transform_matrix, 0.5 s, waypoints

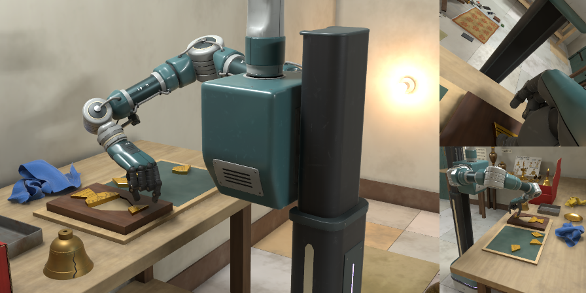R 380 9 66, -14 -1 -99, -99 -6 14, 25, tips 14 19 125, 15 75 125, 7 44 74, -10 40 66, -21 39 60. Base. Camera -559 895 571, 60 -75 -29, -78 -63 -1
matrix: 0.062 -0.989 -0.135 0.380 -0.998 -0.061 -0.008 0.009 -0.001 0.135 -0.991 0.066; gripper: 0.025; thumb: 0.014 0.019 0.125; index: 0.015 0.075 0.125; middle: 0.007 0.044 0.074; ring: -0.010 0.040 0.066; little: -0.021 0.039 0.060
base: 0.000 0.000 0.000

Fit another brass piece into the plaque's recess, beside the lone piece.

matrix: 0.062 -0.989 -0.137 0.384 -0.998 -0.062 -0.008 0.002 0.000 0.137 -0.991 0.066; thumb: 0.015 0.020 0.124; index: 0.015 0.074 0.125; little: -0.022 0.039 0.060
